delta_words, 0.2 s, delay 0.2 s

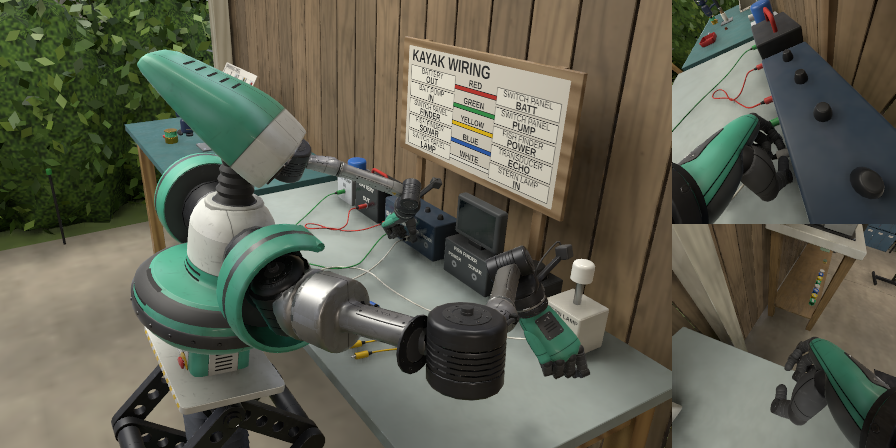R 400 684 874, 25 90 35, 46 20 -86, 12, tips 17 28 106, 17 67 107, 6 43 74, -10 40 66, -21 39 60. L 203 776 1552, 30 95 7, 53 -11 -84, 0, tips 15 -35 105, 18 -57 108, 6 -44 63, -10 -43 56, -22 -41 51. Base. Camera 805, 0 42 91, 100 1 0

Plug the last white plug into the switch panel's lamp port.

R right 1 down 1 away 1 tipaway 0 open 1t500500500i500501500m500500500r500500500l500500500 L left 2 near 1 cw 1 close 1t501494497i501507497m500500501r500500500l500500500 B500500500
